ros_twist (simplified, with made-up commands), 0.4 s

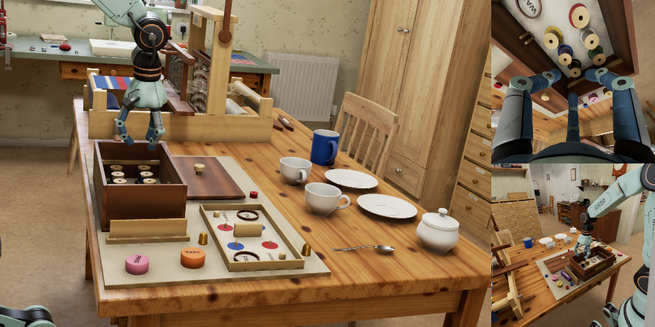R 353 7 138, 5 12 -99, -31 95 10, 44, tips 0 -30 147, 26 15 147, -26 15 147. Base. Camera -51 -1200 524, 47 83 -31, 88 -45 12

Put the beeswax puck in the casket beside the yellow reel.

twist: {linear: {x: -0.001, y: 0.226, z: -0.001}, angular: {x: -0.26, y: 0.00, z: 0.04}}
gripper: {position: 0.045}
thumb: {thumb_x: 0.000, thumb_y: 0.000, thumb_z: 0.000}
index: {index_x: 0.000, index_y: 0.000, index_z: 0.000}
middle: {middle_x: 0.000, middle_y: 0.000, middle_z: 0.000}
cmd_vel: {linear: {x: 0.000, y: 0.000}, angular: {z: 0.000}}
